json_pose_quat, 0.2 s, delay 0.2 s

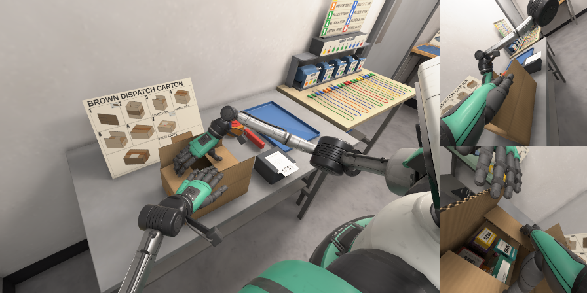R 558 10 97, 1 5 -100, 1 100 5, 96, tips 15 -36 107, 21 131 107, 4 132 107, -12 131 104, -31 125 83. L 392 99 148, 17 -23 -96, -50 82 -29, 30, tips 55 -104 74, 27 -144 96, 5 -153 102, -17 -145 97, -39 -123 85. Base. Camera 91 292 692, 59 -46 -66, -56 -83 7
{"right": {"position": [0.558, 0.010, 0.097], "rotation": [0.005, 0.006, 1.000, 0.025], "gripper": 0.096, "thumb": [0.015, -0.036, 0.107], "index": [0.021, 0.131, 0.107], "middle": [0.004, 0.132, 0.107], "ring": [-0.012, 0.131, 0.104], "little": [-0.031, 0.125, 0.083]}, "left": {"position": [0.392, 0.099, 0.148], "rotation": [0.049, -0.269, 0.952, -0.136], "gripper": 0.030, "thumb": [0.055, -0.104, 0.074], "index": [0.027, -0.144, 0.096], "middle": [0.005, -0.153, 0.102], "ring": [-0.017, -0.145, 0.097], "little": [-0.039, -0.123, 0.085]}, "base": [0.000, 0.000, 0.000]}

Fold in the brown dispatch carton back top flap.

{"right": {"position": [0.558, 0.010, 0.093], "rotation": [0.003, 0.006, 1.000, 0.024], "thumb": [0.014, -0.035, 0.107], "index": [0.021, 0.129, 0.108], "middle": [0.004, 0.129, 0.109], "little": [-0.030, 0.125, 0.083]}, "left": {"position": [0.400, 0.099, 0.147], "rotation": [0.046, -0.269, 0.953, -0.134], "thumb": [0.055, -0.103, 0.075], "index": [0.027, -0.143, 0.097], "middle": [0.004, -0.154, 0.101], "little": [-0.040, -0.123, 0.085]}}
